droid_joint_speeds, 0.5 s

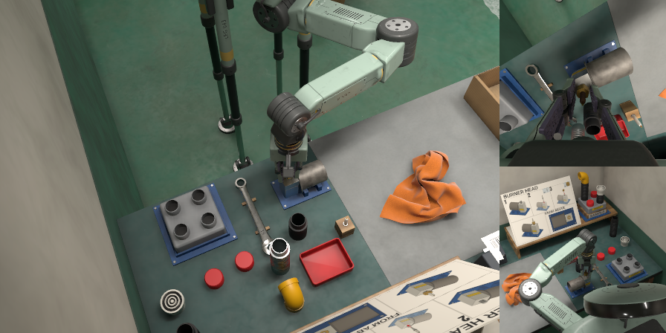R joints -36 101 78 107 76 98 -50, 664 -154 110, 0 0 -100, 41 91 0, 26. Torso joints 585. Camera 1213 -384 1184, -49 12 -87, 35 93 -7

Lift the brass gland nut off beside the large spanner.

[0.01, -0.02, -0.01, -0.01, 0.01, 0.02, 2.08, 0.79, 0.002]
